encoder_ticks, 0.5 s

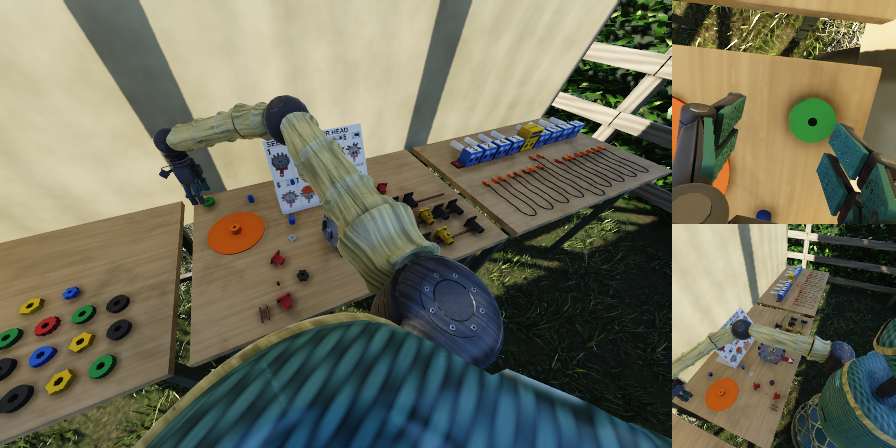R joints 99 28 60 57 112 73 -26, 976 -276 886, -1 1 -100, 76 -65 -1, 76. Torso joints 646. Base. Head -52 48. Camera 99 -63 1492, 41 -53 -74, -79 -62 0
3171,2363,2726,2699,3324,2882,1758,76,646,0,0,2048,1457,2594

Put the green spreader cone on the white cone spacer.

3129,2325,2715,2590,3343,2868,1916,76,646,0,0,2048,1458,2594
